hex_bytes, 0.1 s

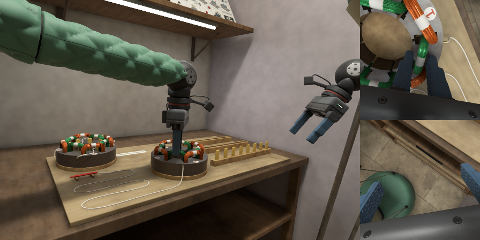R 367 120 636, -54 84 5, 10 0 99, 110. L 1 185 621, 0 100 0, -15 0 -99, 20. Base. Camera 1115, 1 15 99, 100 -6 0

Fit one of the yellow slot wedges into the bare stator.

8008008008008008000008487BB7A57FF80277CCEC800800800
